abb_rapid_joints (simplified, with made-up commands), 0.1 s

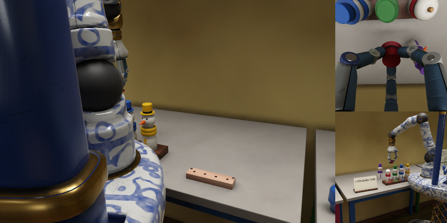R joints -34 11 -26 114 6 56 -31, 436 72 204, 0 -1 -100, 81 59 -1, 23, tips 0 -19 147, 18 10 146, -16 10 147. Torso joints 474. Base. Camera -426 -204 392, 94 12 -31, 11 -99 -4
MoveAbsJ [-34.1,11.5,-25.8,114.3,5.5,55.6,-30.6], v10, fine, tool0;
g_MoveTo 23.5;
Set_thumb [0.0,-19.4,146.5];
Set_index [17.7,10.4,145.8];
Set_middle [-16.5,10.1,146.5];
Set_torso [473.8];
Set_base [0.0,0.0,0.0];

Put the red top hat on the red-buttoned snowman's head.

MoveAbsJ [-39.3,10.4,-22.7,114.9,4.9,56.1,-22.2], v400, fine, tool0;
g_MoveTo 8.6;
Set_thumb [0.0,-2.5,138.6];
Set_index [-0.9,-0.5,135.2];
Set_middle [3.5,-3.5,134.6];
